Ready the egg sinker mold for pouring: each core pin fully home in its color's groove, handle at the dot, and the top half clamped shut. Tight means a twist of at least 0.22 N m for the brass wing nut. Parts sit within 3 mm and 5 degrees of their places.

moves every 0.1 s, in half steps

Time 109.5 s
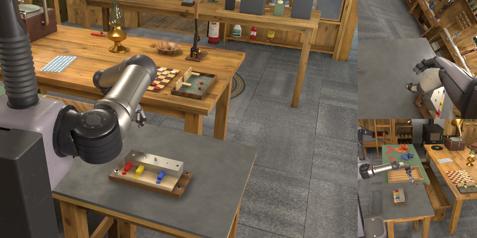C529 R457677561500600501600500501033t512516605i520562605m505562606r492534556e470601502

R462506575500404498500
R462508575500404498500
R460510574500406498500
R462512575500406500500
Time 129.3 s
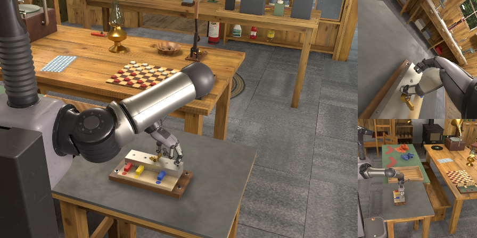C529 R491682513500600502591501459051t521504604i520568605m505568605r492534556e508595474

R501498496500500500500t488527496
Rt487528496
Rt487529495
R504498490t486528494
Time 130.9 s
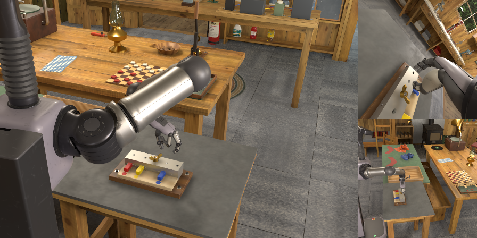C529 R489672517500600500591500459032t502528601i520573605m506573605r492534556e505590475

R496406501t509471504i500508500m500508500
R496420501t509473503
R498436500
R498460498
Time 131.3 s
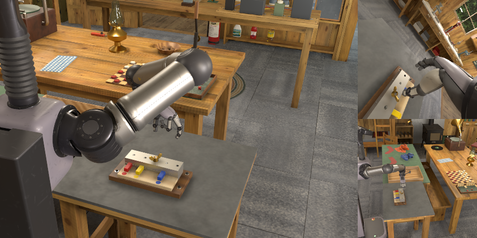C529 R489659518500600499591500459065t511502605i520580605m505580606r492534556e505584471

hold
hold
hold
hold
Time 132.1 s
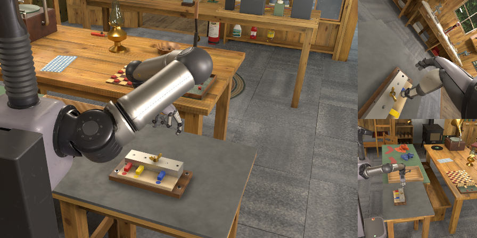C529 R489656518500600499591500459069t512498605i520580605m505581605r492534556e505584470

hold
hold
hold
hold
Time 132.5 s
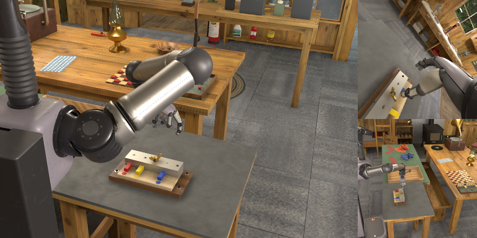C529 R489656518500600499591500459069t512498605i520580605m505581605r492534556e505584470

done
